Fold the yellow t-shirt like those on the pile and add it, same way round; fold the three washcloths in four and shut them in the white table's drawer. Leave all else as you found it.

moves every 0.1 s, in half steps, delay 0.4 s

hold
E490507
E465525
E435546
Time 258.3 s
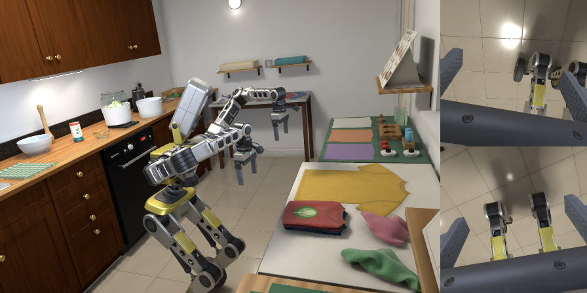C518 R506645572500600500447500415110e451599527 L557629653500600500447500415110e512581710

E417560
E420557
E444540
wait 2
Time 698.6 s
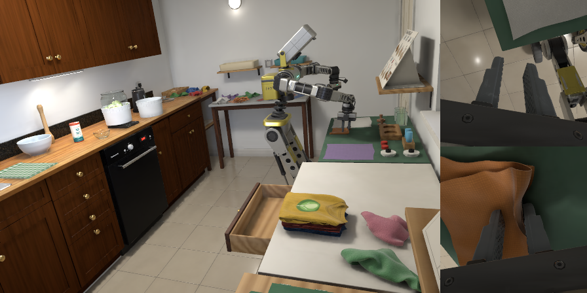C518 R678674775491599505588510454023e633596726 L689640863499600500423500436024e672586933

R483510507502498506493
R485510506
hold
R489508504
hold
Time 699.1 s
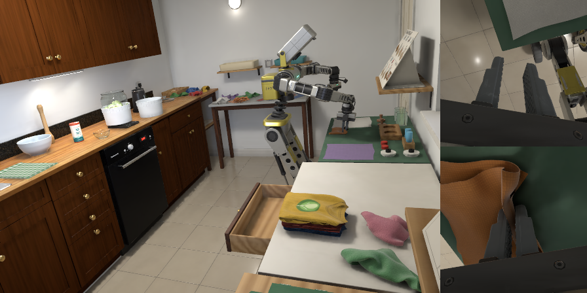C518 R676674776488599506588514455006e633597726 L689640863499600500423500436024e672586933

R491508504501500502500
hold
hold
hold
R492504501
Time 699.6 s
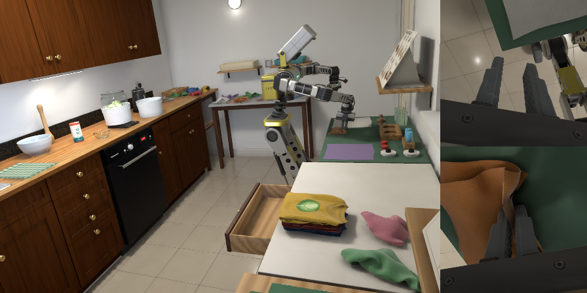C518 R675674776487599506588514455006e633597726 L689640863499600500423500436024e672586933

R492498501
R494492500500498500490
R496488500
R494482500497500499500
R496480501497500497500
R496476501498500494500
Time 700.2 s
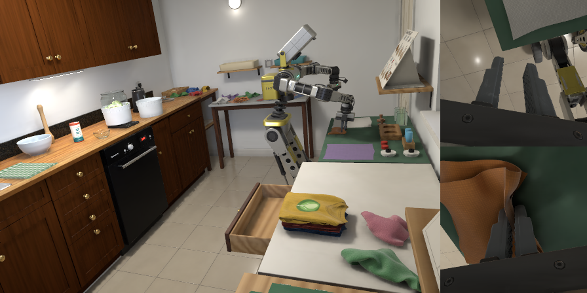C518 R675674776487599507588515455005e632597725 L689640863499600500423500436024e672586933

R493474503497500493500
R491474506498500494500
R491478506498500494500
R493480503
R493484503499500496500
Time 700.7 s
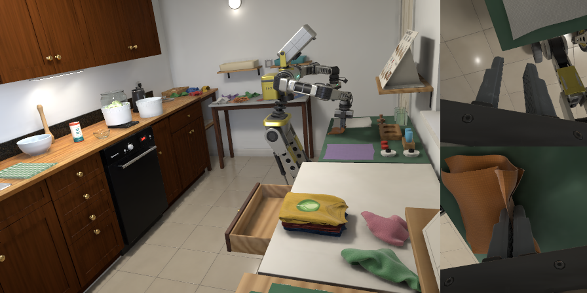C518 R673669777489599505589512456002e631594724 L689640863499600500423500436024e672586933

R493488505499500496500
R493490505
hold
hold
hold
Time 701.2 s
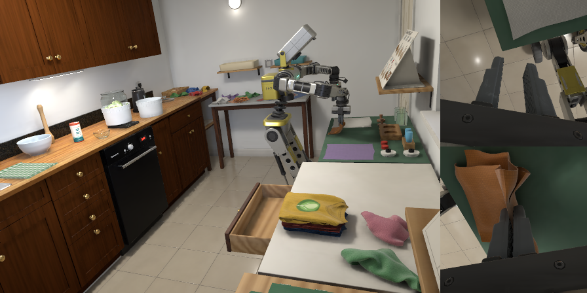C518 R671663778495600503589506455002e630591722 L689640863499600500423500436024e672586933

hold
R500500500
R496494501499500498500
R493486503499502498500
R491480506499504498500
R490478506497504499500
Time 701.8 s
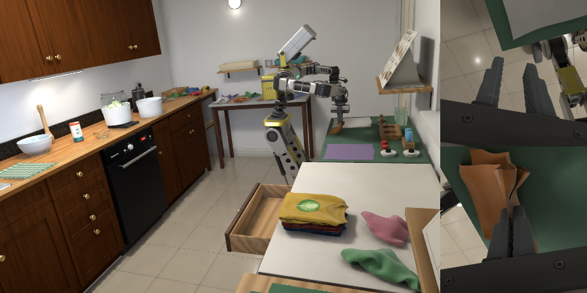C518 R670662778495600502589505455002e630590721 L689640863499600500423500436024e672586933

R489476504497504497500
R488472507499504496500
R488468507499506496500e498476494
R487466505499508496500
R489466504499512498500
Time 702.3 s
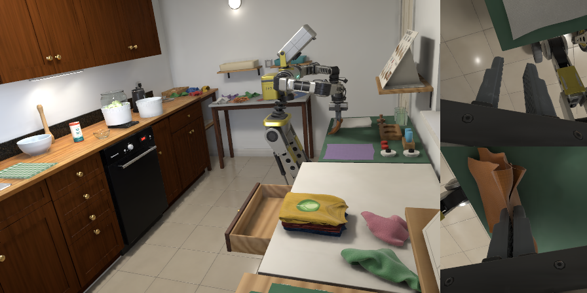C518 R668657780497600501588503453002e630588721 L689640863499600500423500436024e672586933

R493464503500516500500
R492464501500520500500
R492466501500522500500
R494470500500520500500
R494472500500518500500
